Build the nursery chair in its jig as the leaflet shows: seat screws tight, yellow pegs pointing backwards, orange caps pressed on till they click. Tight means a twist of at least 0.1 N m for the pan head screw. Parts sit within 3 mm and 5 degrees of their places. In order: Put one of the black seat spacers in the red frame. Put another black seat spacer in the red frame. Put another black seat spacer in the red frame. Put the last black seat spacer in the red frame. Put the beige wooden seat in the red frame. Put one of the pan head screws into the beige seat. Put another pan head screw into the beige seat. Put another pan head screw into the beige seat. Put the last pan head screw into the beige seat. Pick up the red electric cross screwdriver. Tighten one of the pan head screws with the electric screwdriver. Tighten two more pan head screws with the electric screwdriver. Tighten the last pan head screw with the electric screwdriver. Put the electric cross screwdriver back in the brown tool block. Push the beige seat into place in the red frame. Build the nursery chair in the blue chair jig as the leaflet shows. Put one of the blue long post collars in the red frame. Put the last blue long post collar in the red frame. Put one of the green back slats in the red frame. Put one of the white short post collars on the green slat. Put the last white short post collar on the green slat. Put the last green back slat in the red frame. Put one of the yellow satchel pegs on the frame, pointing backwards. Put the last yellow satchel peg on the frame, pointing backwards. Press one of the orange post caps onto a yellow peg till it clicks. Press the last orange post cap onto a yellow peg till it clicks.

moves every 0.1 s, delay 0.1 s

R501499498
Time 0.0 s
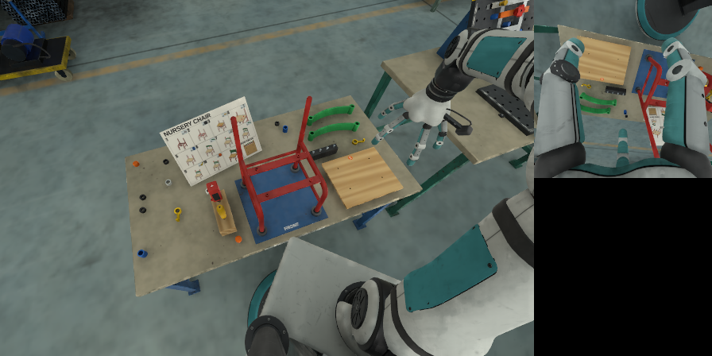C561 R600630360500600500408500539158t500410647i585472647m553573647r447573647l415472647e565531272 E523561

B502499501
R500499499 B506497505
B512495509
B518493514
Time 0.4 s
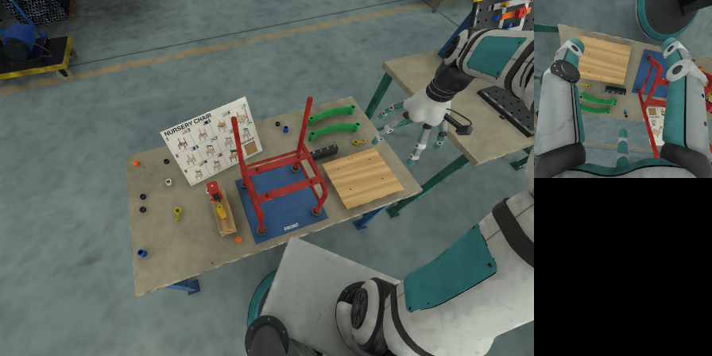C561 R600630361500600500408500539158t500410647i585472647m553573647r447573647l415472647e566531272 E523561

R502500500 B523490518
B529488522
B534486526
B539484530
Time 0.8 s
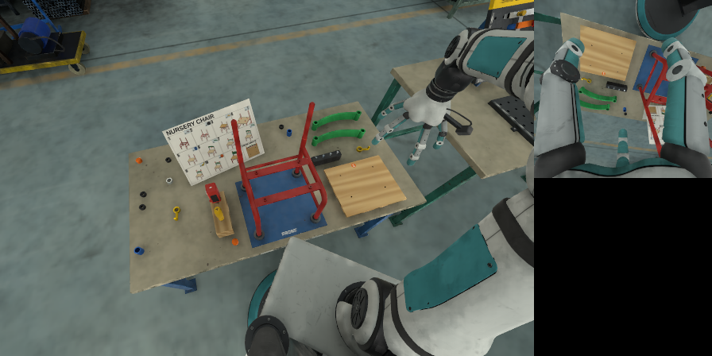C561 R601630361500600500408500539158t500410647i585472647m553573647r447573647l415472647e565531271 E523561

B543482533
B546481535
B549481538
B552480540
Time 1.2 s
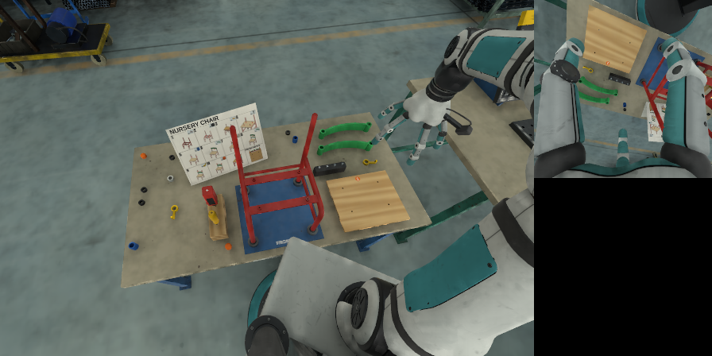C561 R600630361500600500408500539158t500410647i585472647m553573647r447573647l415472647e564531270 E523561

B553479541
B554478541
B554478542
B554479542
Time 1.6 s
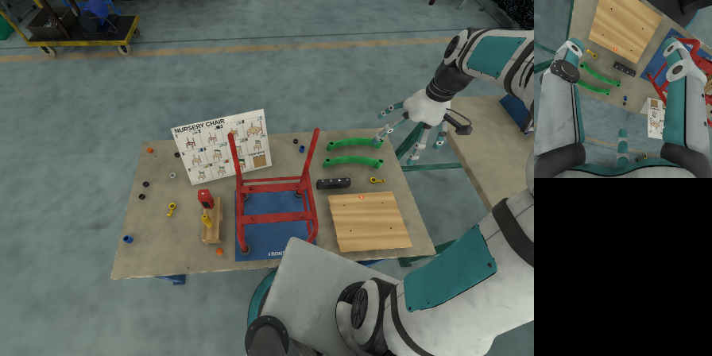C561 R600630361500600500408500539158t500410647i585472647m553573647r447573647l415472647e564531270 E523561

B553479541
B552479539
B549480537
B545482535
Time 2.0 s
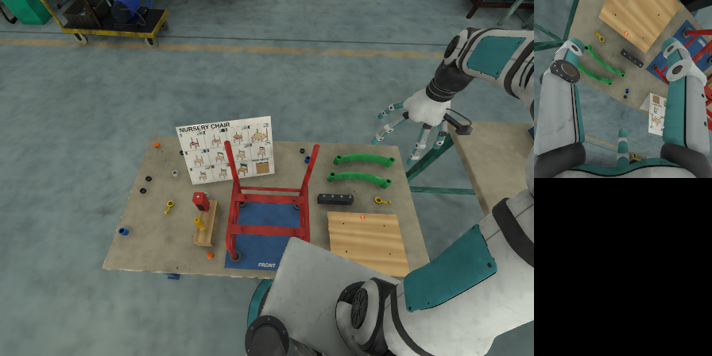C561 R600630360500600500408500539158t500410647i585472647m553573647r447573647l415472647e564531270 E523561

B542483533
B538485529
B533486525
B528488522
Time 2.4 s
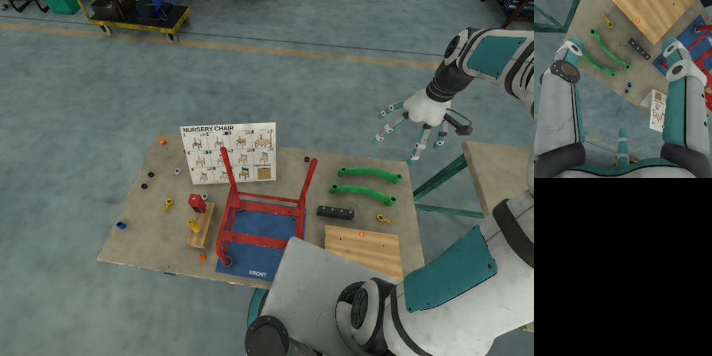C561 R600630360500600500408500539158t500410647i585472647m553573647r447573647l415472647e564531270 E523561

B522491518
B517493513
B511495508
hold
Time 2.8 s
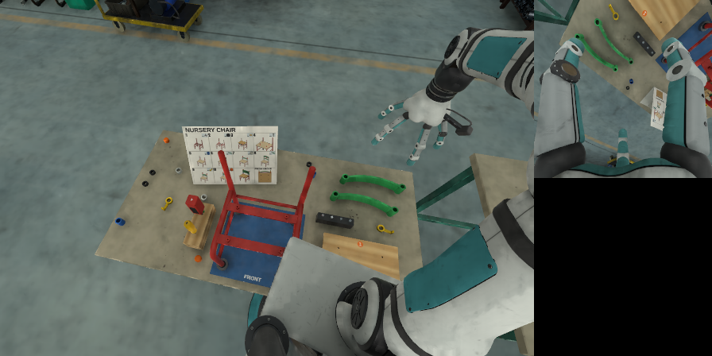C561 R600630360500600500408500539158t500410647i585472647m553573647r447573647l415472647e565531271 E523561

hold
hold
hold
hold
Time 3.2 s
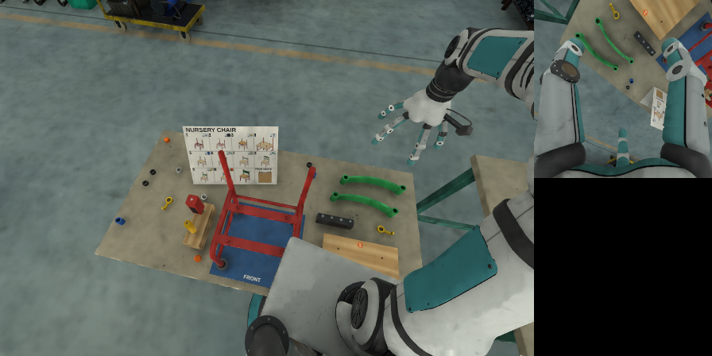C561 R600630360500600500408500539158t500410647i585472647m553573647r447573647l415472647e566531272 E523561

hold
hold
hold
E495500
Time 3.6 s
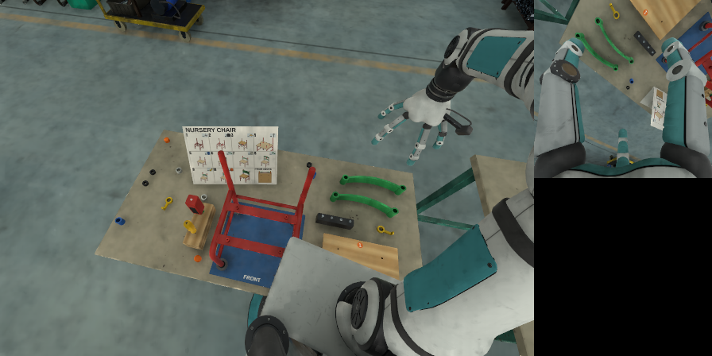C561 R600630360500600500408500539158t500410647i585472647m553573647r447573647l415472647e565531272 E523561

E474501
E442501
E411502
E393503
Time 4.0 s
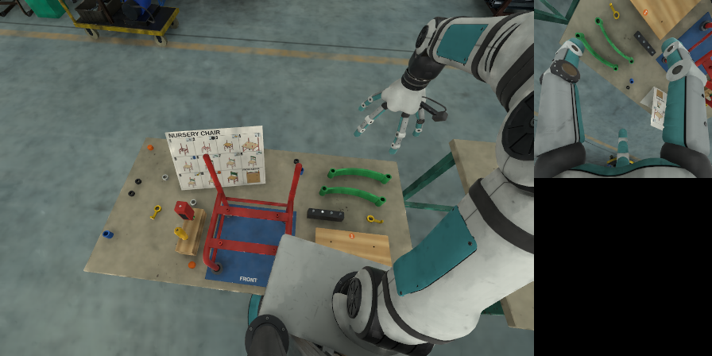C561 R582630373500600500403500526158t500410647i585472647m553573647r447573647l415472647e560531281 E515561

E394503
E416502
E449501
hold
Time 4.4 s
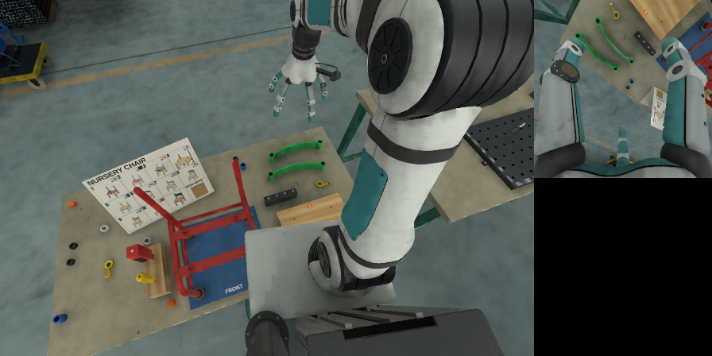C562 R519630395500600500401500484158t500410647i585472647m553573647r447573647l415472647e537531301 E491562

hold
hold
hold
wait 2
R497507501t500502500i498501500m499498500r501498500l502501500
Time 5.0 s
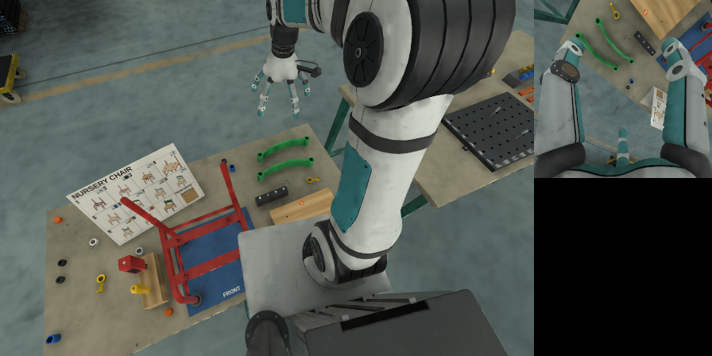C562 R511630396500600500402500479158t500410647i585472647m553573647r447573647l415472647e533531303 E488562

R492515502t500505502i493502503m496494503r504494503l507502503
R485526504500501500500t500501500i499500500m499499500r501499500l501500500
R480534505t500503499i498501499m498498499r502498499l502501499
R476540507500502500500t500505499i496501499m497497499r503497499l504501499
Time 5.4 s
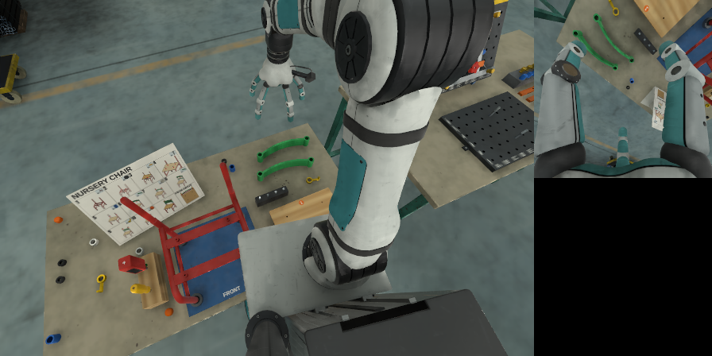C562 R507637397500600500402500480156t500413648i582473648m551569648r449569648l418473648e531532308 E488562

R474542507500504500500t500509499i492503499m495494499r505494499l508503499
R473543507501505501500t500510500i491503500m495492500r506492500l509503500
R474543506501505501500t500509500i490503500m494491500r506491500l510503500
R474543506501505501500t500507500i490503500m494491500r506491500l510503500
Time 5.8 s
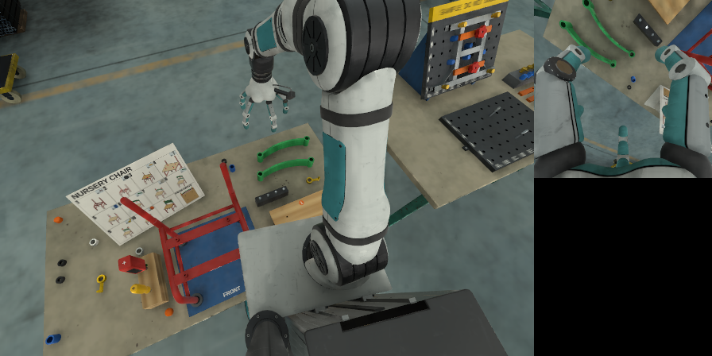C562 R496655400501600499401500485140t500422647i574476647m546563647r454563647l426476647e525539319 E488562

R474543507501505501500t500505500i490503500m494492500r505492500l510503500
R474543507500505500500t500505500i490503500m494492500r506492500l510503500
R474543506500505500500t500506500i496501500m497497500r503497500l504501500
R474543506501506501500t500508500i496502500m497496500r503496500l504502500
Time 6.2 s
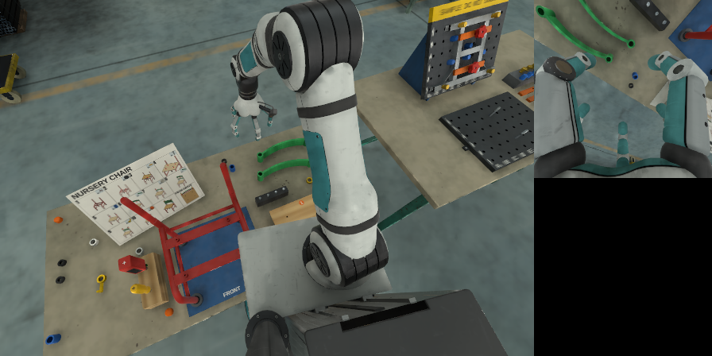C562 R484674404501600499400501492119t500430647i563479647m539553647r461553647l437479647e516549330 E488562

R474543506501506501500t500508500i495502500m497496500r503496500l505502500
R474543507501506501500t500509500i492503500m495493500r505493500l508503500
R474544507501505501500t500508500i490503500m494492500r506492500l510503500
R475544506501505501500t500507500i489503500m493491500r507491500l511503500
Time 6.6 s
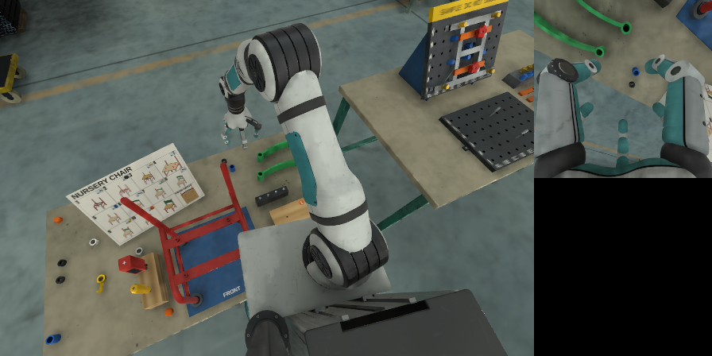C562 R472694407500600500400500501104t500440647i557482647m535548647r465548647l443482647e507563340 E488562

R474543505501505500500t500508500i489504500m493490500r507490500l511504500
R475543506500505500500t500509500i489504500m493490500r507490500l511504500
R475543506500504501500t500511500i489504500m493491500r507490500l511504500
R475544506501503501500t500511500i493502500m497495500r503495500l507502500
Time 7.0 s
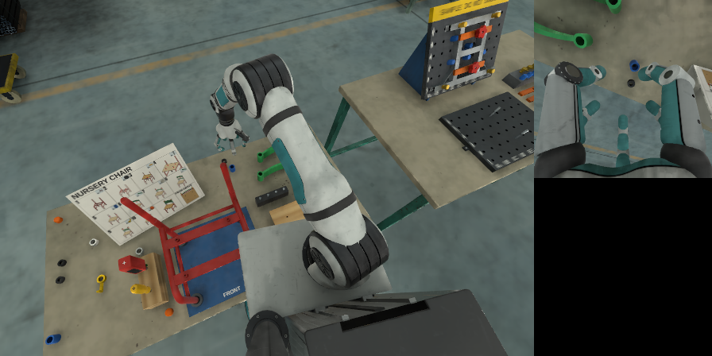C562 R460714410501600499400501509080t500450647i544486647m527538647r473538647l456486647e498581346 E488562

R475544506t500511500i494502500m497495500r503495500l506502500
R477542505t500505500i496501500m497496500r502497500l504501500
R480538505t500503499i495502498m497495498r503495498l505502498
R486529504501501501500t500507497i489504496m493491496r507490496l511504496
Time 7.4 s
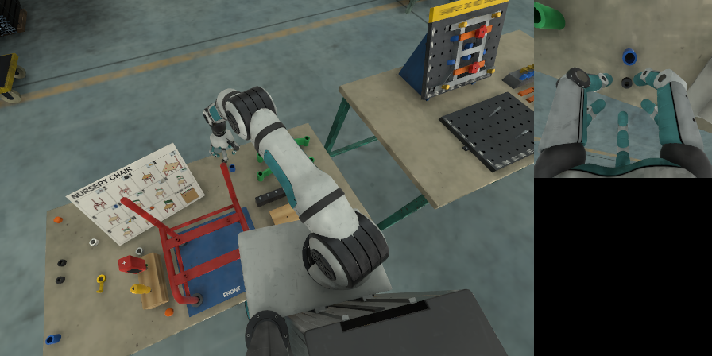C562 R449733412501600499401501511060t500462647i536488647m523531647r477531647l464488647e492603349 E488562

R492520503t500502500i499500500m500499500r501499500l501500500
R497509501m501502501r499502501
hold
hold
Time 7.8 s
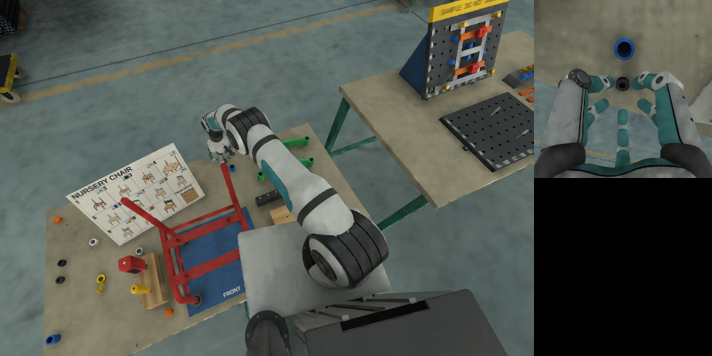C562 R445743414500600500401500512052t500465646i532490646m520527646r480527646l468490646e490616348 E488562

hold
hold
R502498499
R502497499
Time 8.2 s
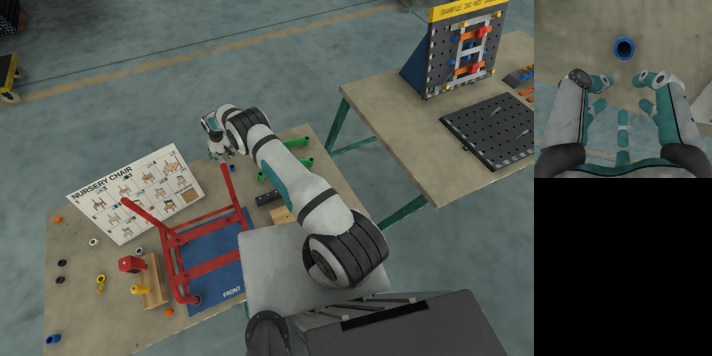C562 R445743414500600500401500512056t500464647i534489647m521529646r479529646l466489647e490616348 E488562

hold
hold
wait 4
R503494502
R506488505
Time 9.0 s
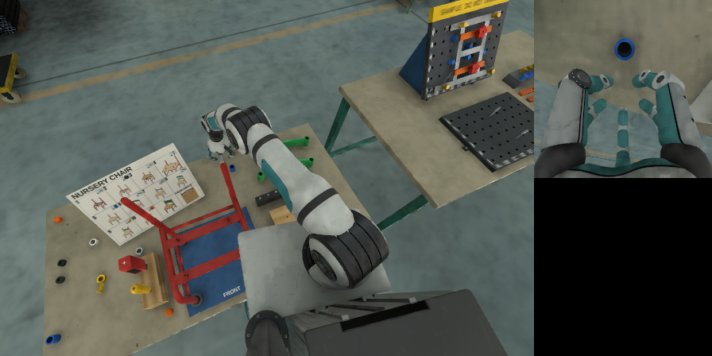C562 R445743414500600500401500512056t500464647i534489647m521529646r479529646l466489647e490615349 E488562

R511483513500502500500
R516482520500505500500
R519484525500506500500
R519487525500506500500
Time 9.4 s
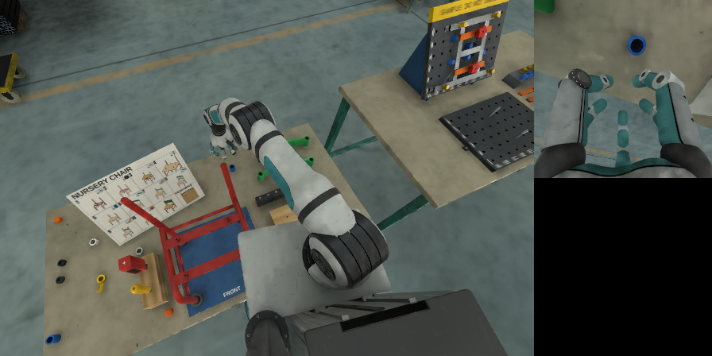C562 R449737419500600500401500516056t500464647i534489647m521529646r479529646l466489647e493612350 E488562

R515490519500504500500
R511493512500502500500
R506496505
R503498501
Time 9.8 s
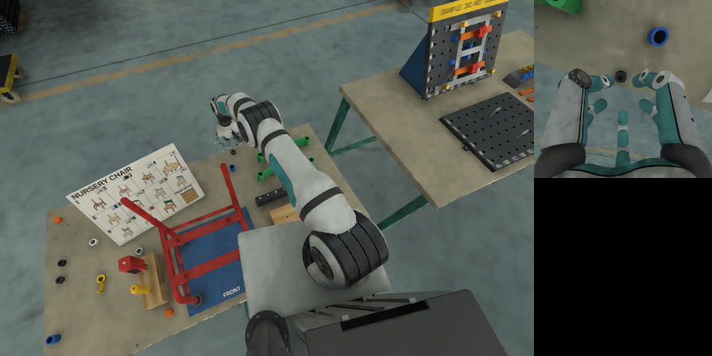C562 R455733428500600500402500522056t500464647i534489647m521529646r479529646l466489647e497615353 E488562

hold
hold
R501499499
R501504499e500508500
R501512499e500516500
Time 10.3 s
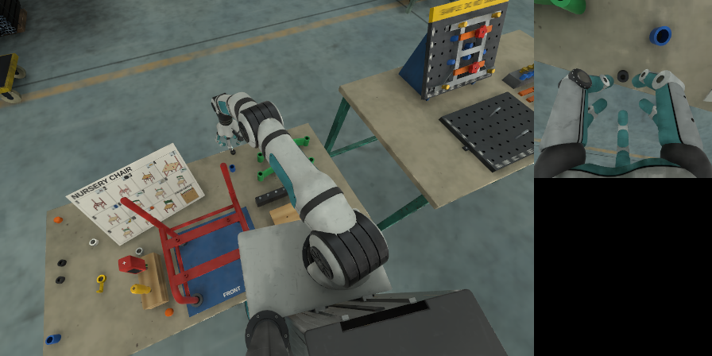C562 R455733429500600500402500522056t500464647i534489647m521529646r479529646l466489647e497615353 E488562

R501519499e500523500
R501519499e501523501
R501517499e500521500
R501510499
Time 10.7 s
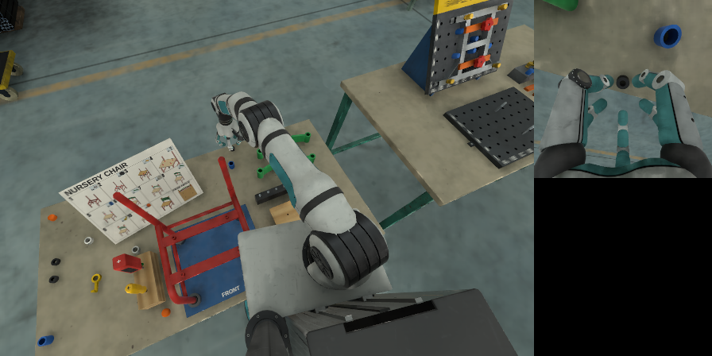C562 R455732428500600500402500522056t500464647i534489647m521529646r479529646l466489647e497614353 E488562

hold
hold
R501499499
hold
hold
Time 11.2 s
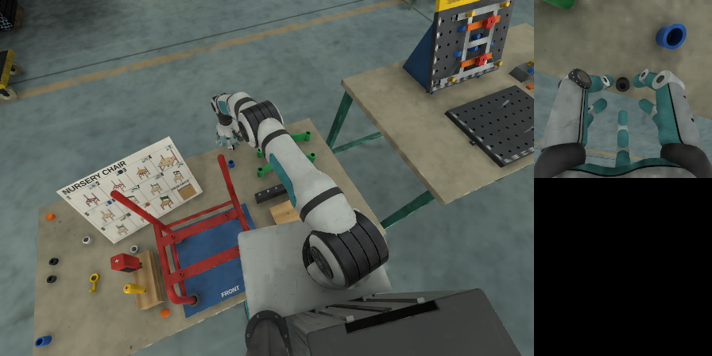C562 R455732428500600500402500522056t500464647i534489647m521529646r479529646l466489647e497615353 E488562

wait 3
R501506499t500503500i497501500m498498500r502498500l503501500
R501515500500501501500t500502499i497501499r502498499l503501499
R502521499t500506498i491503497m495493497r505493497l509503497
R502520499t500502500i498501500m499499500r501499500l502501500
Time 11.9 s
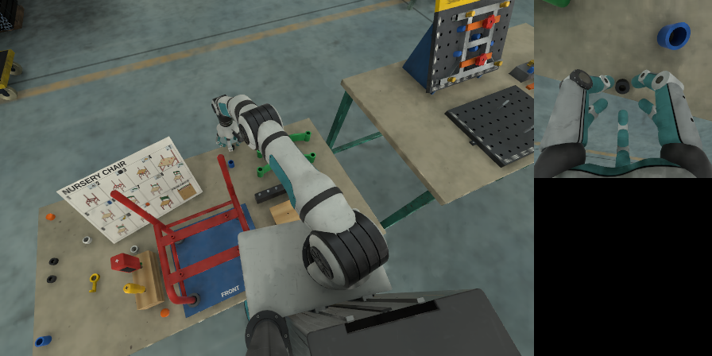C562 R455736429500600500403500522052t500466646i532490647m520528646r480528646l468490647e498618353 E488562

R501516499t500503501i497501501m498497501r501498501l503501501
R501510500i499500502r500499502l501500502
R501504500t500504501i497501501m498497501r502498501l503501501
Rt500504500i497501500m498496500r503497500l503501500
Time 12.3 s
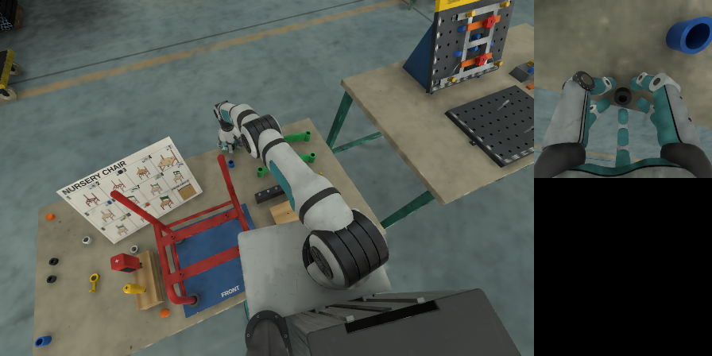C562 R455743429500600500403500523045t500470646i528491647m517525647r482525646l472491647e498627352 E488562

Rt500502499i496501499m498497499r502498499l504501499
Rt500506498i491503497m495493497r505493497l509503497
Rt500509496i487504494m492489494r507489495l513504494
Rt500510496i486505493m491488493r508488494l514505493
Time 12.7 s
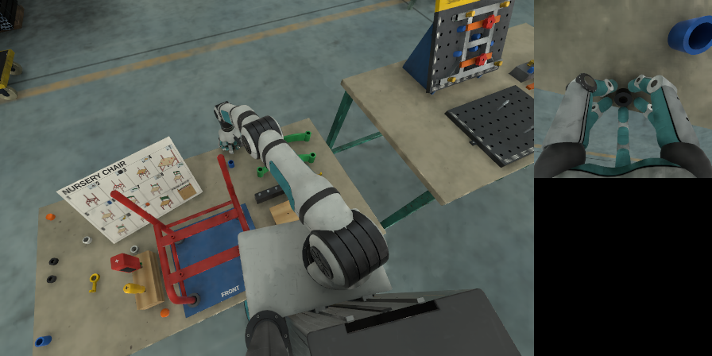C562 R455744429500600500403500523036t500474646i523492646m515520646r485522646l477492646e498627352 E488562

Rt500507497
Ri490503495l510504495
Rm495492496r505494496
hold
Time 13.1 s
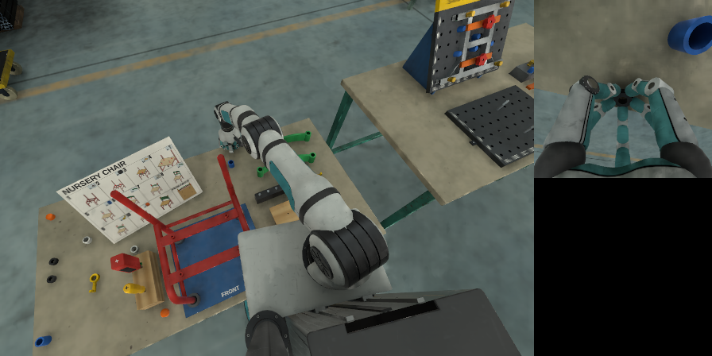C562 R455744429499600500403500523023t500480644i518494644m511516643r488516643l482493644e498627352 E488562

Rr506494496
Rl510505495
hold
hold
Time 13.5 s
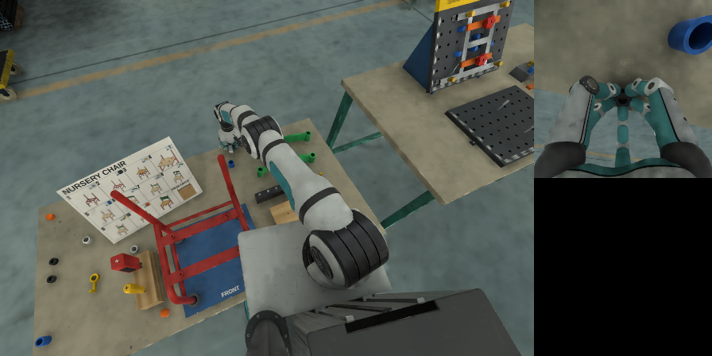C562 R455744429499600500403500523023t500480644i518494644m511515644r488516643l482493644e498627352 E488562

R501493498
R500487495
R499480487
R498476476
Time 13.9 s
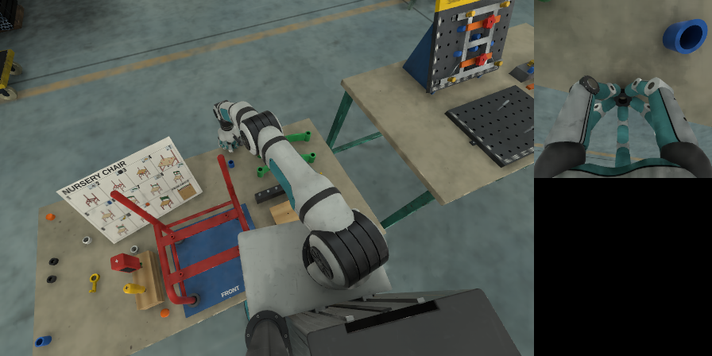C562 R455740427499600500403499523023t500480644i518494644m511515644r488516643l482493644e498623353 E488562

R497470467
R496467461
R495464458
R495464456
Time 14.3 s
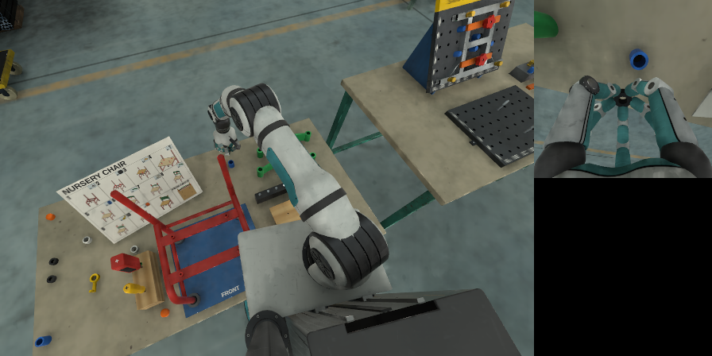C562 R453728413499600501403499523023t500480644i518494644m511515644r488516643l482493644e495599350 E488562

R495465456r505494497
R495466456499501499500
R495466456499503499500
R494466455499505500500r505494496
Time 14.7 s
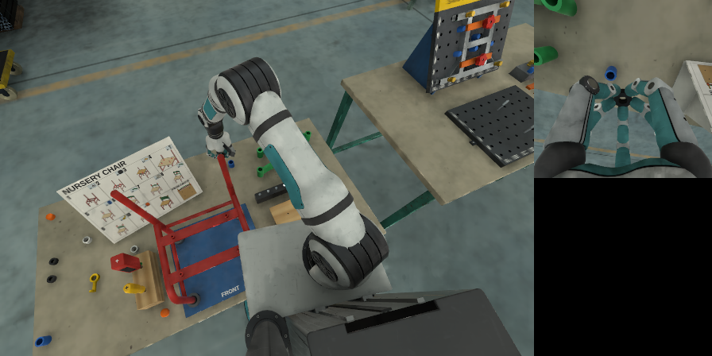C562 R451713394500600501403500524023t500480644i518494644m511515644r488516644l482493644e493577340 E488562

R494466455499506500500
R494467455499507500500
R494468454499507500500
R494469454499508500500
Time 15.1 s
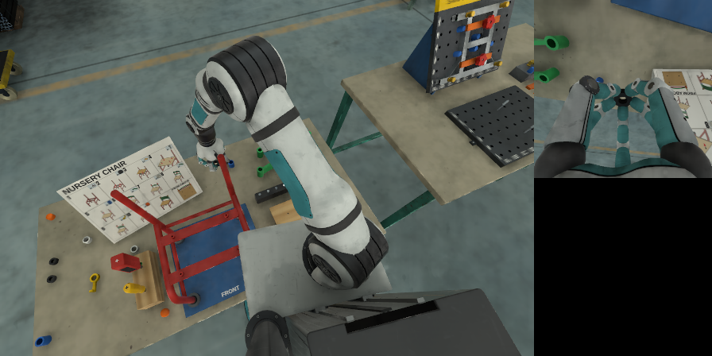C562 R448699375499600501406499533023t500480644i518494644m511515644r488516644l482493644e494560328 E488562

R494471453499508500500
R495473451499509500500
R496477449499509500500
R496480448499509500500
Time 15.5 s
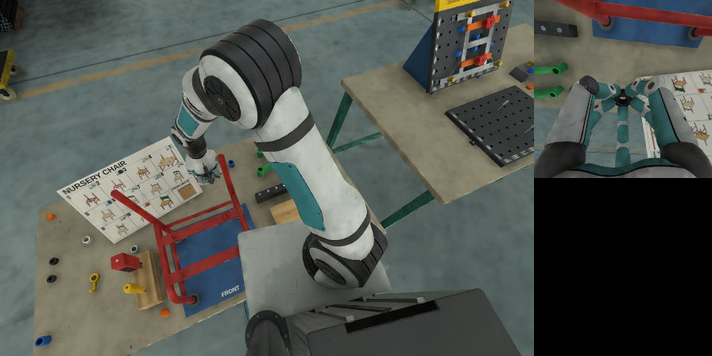C562 R445687354499600500411499545023t500480644i518494644m511515644r488516644l482493644e497548314 E488562

R496482447499509500500
R496484447499509500500
R496485446499509500500
R496485446499509500500i491504496
